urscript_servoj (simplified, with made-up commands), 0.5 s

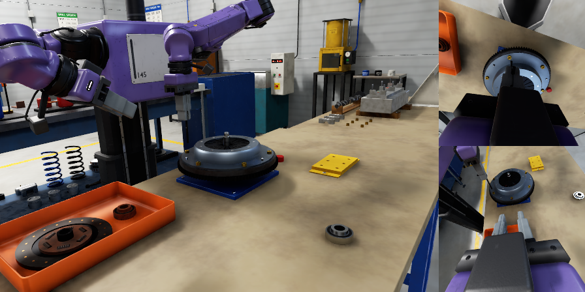R joints 62 89 116 101 -3 -98 -57, 427 -322 264, -4 85 -53, 100 5 0, 26. L joints 113 11 76 119 -48 -85 -45, 296 -46 191, -1 1 -100, -13 99 1, 5. Torso joints 795. Base. Camera 994 -668 361, -65 71 -28, 75 66 -5
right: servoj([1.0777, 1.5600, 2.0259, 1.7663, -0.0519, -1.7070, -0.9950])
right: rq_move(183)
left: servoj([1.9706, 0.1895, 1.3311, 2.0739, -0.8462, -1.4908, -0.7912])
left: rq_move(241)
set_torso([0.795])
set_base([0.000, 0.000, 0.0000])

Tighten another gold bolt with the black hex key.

right: servoj([1.0787, 1.5603, 2.0269, 1.7659, -0.0503, -1.7086, -0.9934])
left: servoj([1.9652, 0.1603, 1.3205, 2.0528, -0.8620, -1.4717, -0.7570])
left: rq_move(255)
